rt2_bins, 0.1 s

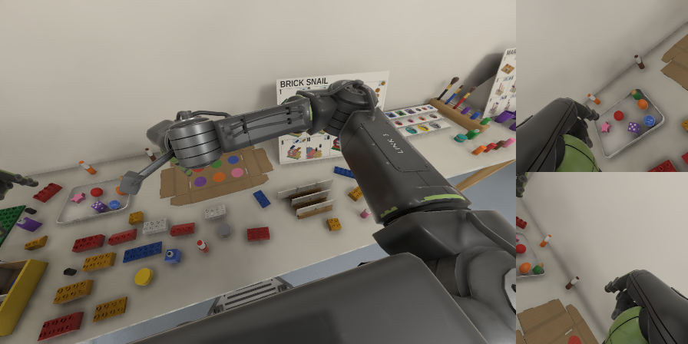R 447 112 202, 35 12 -93, 77 53 36, 72, tips 15 -12 123, 16 105 124, 6 44 74, -10 40 67, -21 39 59. L 390 424 196, 0 0 -100, -100 0 0, 72, tips 15 12 123, 16 -105 124, 6 -44 75, -10 -40 67, -21 -39 60. Base. Head -15 51. Camera 95 -17 519, 60 -16 -78, -26 -97 0

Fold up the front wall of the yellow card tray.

0 124 122 125 129 139 111 65 128 128 128 128 128 128 128 128 128 128 128 128 128 128 128 128 128 128 128 128 128 65 128 128 128 128 128 128 128 128 128 128 128 128 128 128 128 128 128 128 128 128
